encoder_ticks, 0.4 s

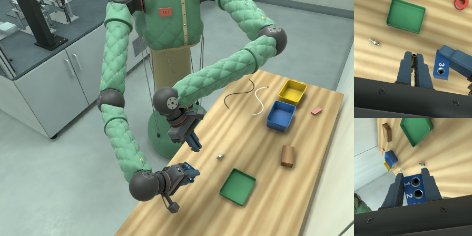R joints 61 17 -32 52 -86 103 14, 980 -126 154, -29 77 -56, 8 -56 -82, 30. L joints 88 8 -88 77 -119 104 -69, 906 -92 215, 31 37 -87, 72 -69 -4, 7. Torso joints 694. Camera 1456 -234 967, -68 10 -73, 22 97 -7
2741,2237,1682,2639,1071,3224,2208,30,3046,2144,1042,2928,691,3230,1265,7,694

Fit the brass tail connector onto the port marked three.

2730,2238,1669,2662,1181,3250,2383,1,3104,2126,973,2937,627,3239,1399,0,692
